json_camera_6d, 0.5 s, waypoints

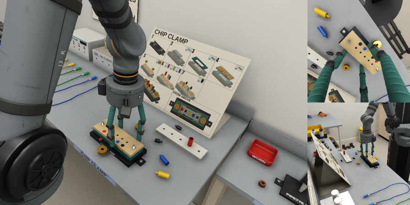R -93 102 641, -10 82 57, -64 38 -67, 78. Base. Camera 502, 10 -81 -57
{"arm": {"position": [-0.093, 0.102, 0.641], "rotation": [0.762, 0.432, -0.483, -0.640, 0.384, -0.666], "gripper": 0.078}, "base": [0.000, 0.000, 0.000]}

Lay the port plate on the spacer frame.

{"arm": {"position": [-0.093, 0.106, 0.644], "rotation": [0.762, 0.432, -0.482, -0.639, 0.384, -0.666], "gripper": 0.095}, "base": [0.000, 0.000, 0.000]}
